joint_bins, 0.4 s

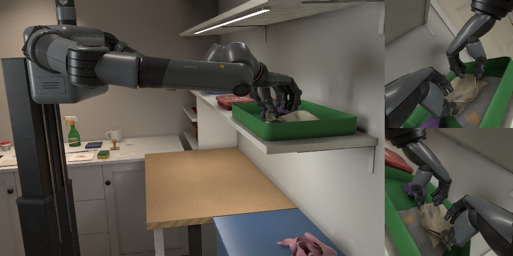R joints 61 58 -61 63 -57 33 132, 745 -180 1290, 29 24 -93, 71 59 37, 24, tips 17 27 124, 25 67 125, 6 67 124, -14 67 121. L joints 61 13 -54 74 8 -63 60, 724 -98 1291, 37 -6 -93, -91 18 -37, 24, tips 17 -27 123, 25 -67 125, 6 -67 124, -14 -67 121. Torso joints 932. Base. Camera 643 -1172 1463, -15 96 -22, 99 14 -4

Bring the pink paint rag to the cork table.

127 139 133 141 130 128 131 64 128 128 128 128 128 128 128 128 128 128 128 128 125 133 132 146 123 119 129 64 128 128 128 128 128 128 128 128 128 128 128 128 128 128 128 128
